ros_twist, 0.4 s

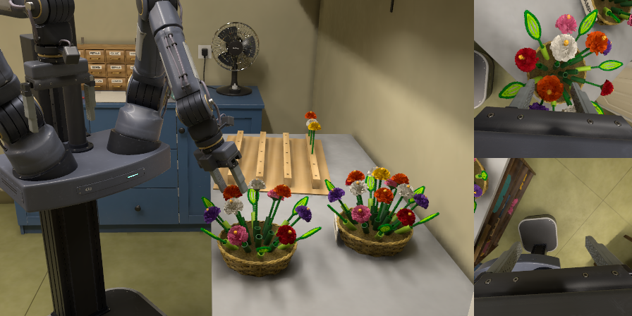R 390 -218 1204, 0 0 -100, 0 -100 0, 110. L 513 143 983, 28 31 -91, 95 6 32, 62. Base. Camera 1312 -613 1512, -67 64 -38, 69 73 2

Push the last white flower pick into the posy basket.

right_twist: {linear: {x: 0.000, y: 0.000, z: 0.000}, angular: {x: 0.00, y: 0.00, z: 0.00}}
right_gripper: {position: 0.110}
left_twist: {linear: {x: -0.065, y: 0.165, z: 0.083}, angular: {x: 0.01, y: 0.04, z: -0.02}}
left_gripper: {position: 0.062}
cmd_vel: {linear: {x: 0.000, y: 0.000}, angular: {z: 0.000}}
